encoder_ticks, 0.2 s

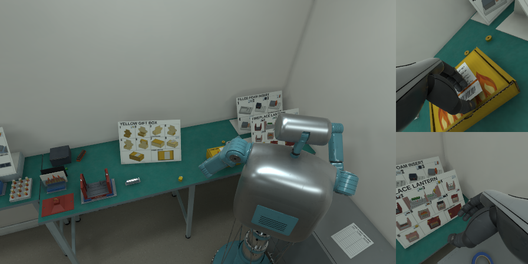R joints 43 12 -16 94 30 -89 54, 571 -122 344, 1 59 -80, 95 -26 -18, 43, tips 15 18 125, 21 76 125, 4 76 126. L joints 8 30 -22 102 1 -83 65, 425 324 101, -5 -4 -100, -77 -64 7, 32, tips 15 -21 125, 21 -68 125, 4 -68 125. Torso joints 505. Base. Camera -884 165 1472, 70 22 -68, 35 -94 6
2537,2183,1865,3113,2392,1040,2658,43,15,18,125,21,76,125,4,76,126,2143,2388,1801,3213,2054,1108,2789,32,15,-21,125,21,-68,125,4,-68,125,505,0,0,2048

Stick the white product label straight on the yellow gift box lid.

2538,2182,1864,3111,2391,1041,2658,43,16,18,125,21,76,125,4,76,126,2147,2388,1805,3201,2069,1111,2781,16,16,-29,124,21,-67,125,4,-68,125,505,0,0,2048
